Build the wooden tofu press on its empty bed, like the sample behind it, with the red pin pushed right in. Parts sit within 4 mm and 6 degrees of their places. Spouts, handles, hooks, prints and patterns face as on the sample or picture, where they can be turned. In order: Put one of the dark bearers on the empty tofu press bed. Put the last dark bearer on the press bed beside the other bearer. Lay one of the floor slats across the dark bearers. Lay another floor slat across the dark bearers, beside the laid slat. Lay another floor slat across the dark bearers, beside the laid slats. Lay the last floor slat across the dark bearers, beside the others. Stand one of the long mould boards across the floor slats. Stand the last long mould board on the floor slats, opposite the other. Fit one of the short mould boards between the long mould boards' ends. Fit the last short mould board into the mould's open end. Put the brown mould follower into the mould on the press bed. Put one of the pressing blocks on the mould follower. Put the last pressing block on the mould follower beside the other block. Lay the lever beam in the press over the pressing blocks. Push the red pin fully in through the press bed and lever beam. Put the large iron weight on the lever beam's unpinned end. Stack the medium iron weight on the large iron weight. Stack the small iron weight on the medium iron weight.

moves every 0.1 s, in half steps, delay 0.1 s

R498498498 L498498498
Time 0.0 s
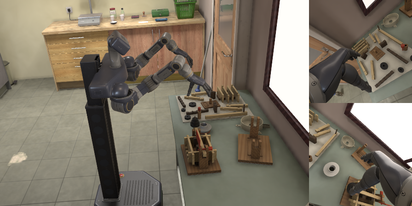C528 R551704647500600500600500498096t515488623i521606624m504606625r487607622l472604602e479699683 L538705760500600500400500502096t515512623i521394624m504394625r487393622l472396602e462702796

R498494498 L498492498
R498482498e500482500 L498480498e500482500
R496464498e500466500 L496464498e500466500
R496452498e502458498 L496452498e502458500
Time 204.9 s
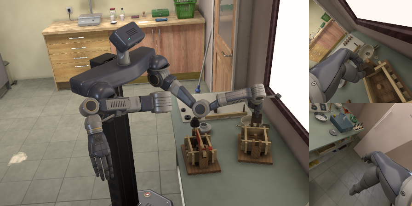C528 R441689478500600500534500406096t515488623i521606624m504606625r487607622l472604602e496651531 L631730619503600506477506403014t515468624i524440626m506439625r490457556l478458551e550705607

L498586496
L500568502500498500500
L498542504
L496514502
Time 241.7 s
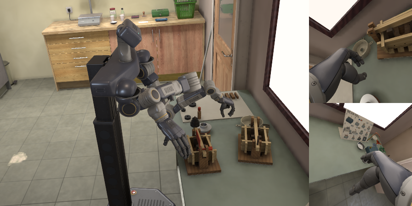C528 R510689501500600500577500436096t515488623i521606624m504606625r487607622l472604602e531651575 L593744652500600506405501469026t515474624i524433625m507433625r490460566l479461560e503735650

L448514588500468498500
L448512588500468498500
L446512586498468500500
L446510586496468500500
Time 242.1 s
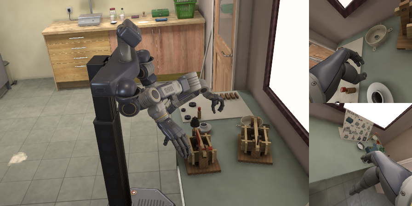C528 R510689501500600500577500436096t515488623i521606624m504606625r487607622l472604602e531651575 L582748672500600505415503447026t515474624i524433625m507433625r490460566l479461560e495740656

L444508583496468498500
L442504583496468498500
L441502581494468499500
L441504579494468499500
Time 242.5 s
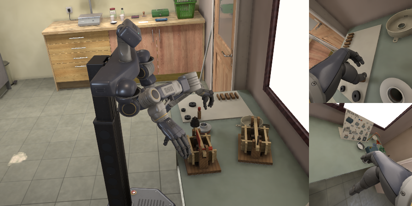C528 R510689501500600500577500436096t515488623i521606624m504606625r487607622l472604602e531651575 L571750691500600502431502427026t515474624i524433625m507433625r490460566l479461560e488743661

L452510564496474500500
L470520540498484500500
L484522521498490500500
hold
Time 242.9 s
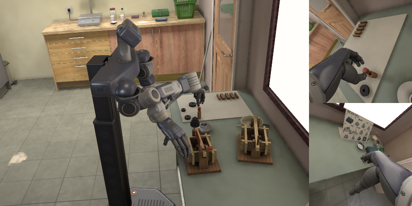C528 R510689501500600500577500436096t515488623i521606624m504606625r487607622l472604602e531651575 L561752704501600498446499416026t515474624i524433625m507433625r490460566l479461560e484744663

hold
hold
hold
L498508500502500502500t500502500i499497500m500498500
